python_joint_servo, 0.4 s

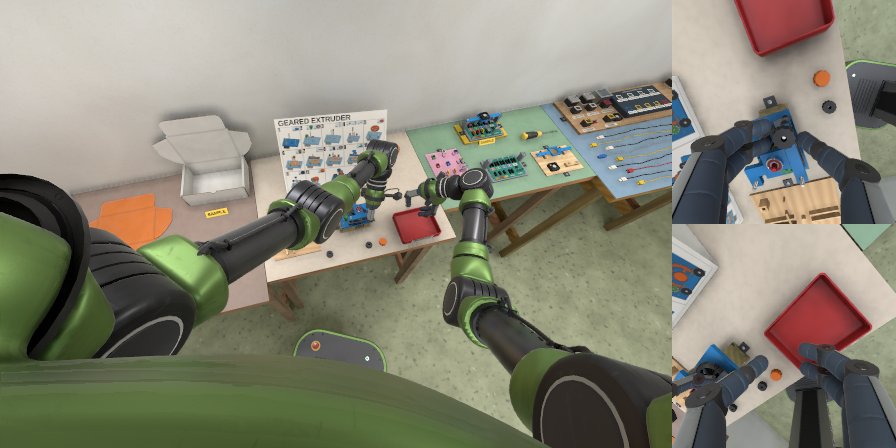R joints 4 22 66 52 -82 93, 626 -148 132, 5 21 -98, -22 -95 -21, 33, tips 0 -26 146, 12 24 147, -12 24 147. L joints -21 44 30 15 -109 24, 585 1 117, 3 0 -100, -100 -5 -3, 27, tips 0 23 145, 12 -22 146, -12 -21 146. Torso joints 829. Base. Head 13 63. Camera 98 13 964, 44 10 -89, 22 -98 0
right.servo_j([0.078, 0.387, 1.146, 0.911, -1.427, 1.628])
right.gripper.move(0.033)
right.move_thumb(0.000, -0.026, 0.146)
right.move_index(0.012, 0.024, 0.147)
right.move_middle(-0.012, 0.024, 0.147)
left.servo_j([-0.365, 0.761, 0.527, 0.265, -1.897, 0.419])
left.gripper.move(0.027)
left.move_thumb(0.000, 0.023, 0.145)
left.move_index(0.012, -0.022, 0.146)
left.move_middle(-0.012, -0.021, 0.146)
torso.move(0.829)
base.move(0.000, 0.000, 0.000)
head.move(0.223, 1.104)

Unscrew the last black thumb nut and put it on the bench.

right.servo_j([0.078, 0.386, 1.147, 0.911, -1.427, 1.628])
right.move_middle(-0.012, 0.024, 0.146)
left.servo_j([-0.469, 0.742, 0.567, -0.322, -1.897, -0.508])
